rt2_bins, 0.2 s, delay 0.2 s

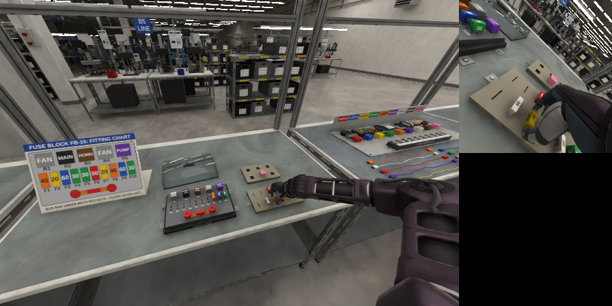R 509 -330 39, 0 0 -100, 100 1 0, 20, tips 13 17 104, 13 62 105, 5 36 62, -9 34 55, -18 33 50. Base. Head -14 35. Camera 136 -25 602, 79 -20 -58, -25 -97 0

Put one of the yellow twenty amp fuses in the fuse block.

0 128 128 128 128 128 128 213 128 130 128 127 130 128 128 128 128 128 128 128 128 128 128 128 128 128 128 128
